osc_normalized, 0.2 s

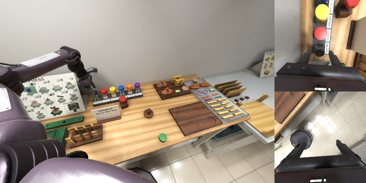R 362 -505 269, 0 0 -100, 0 -100 0, 110. L 495 517 139, 10 -15 -98, -82 -57 0, 62. Base. Head 20 44. Camera 132 29 621, 67 25 -70, 34 -94 0

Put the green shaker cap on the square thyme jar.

[-0.001, 0.002, 0.001, 0.000, 0.000, 0.000, -1.00, -0.023, -0.113, 0.237, 0.009, 0.003, -0.082, -0.12, 0.000, 0.000, 0.000, 0.000, 0.000]
